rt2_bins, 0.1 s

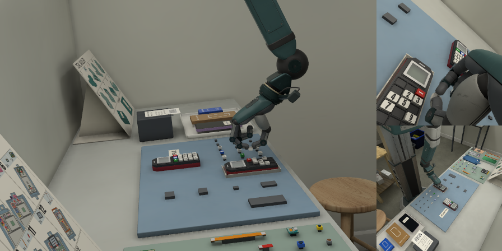R 406 20 852, 1 2 -100, 100 -2 1, 0, tips 18 34 106, 19 55 108, 7 44 64. Camera 462 1191 1249, 8 -96 -26, -99 -5 -9

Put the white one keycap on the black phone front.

0 126 139 125 129 130 134 255 128 128 128 128 128 128 128 128 128
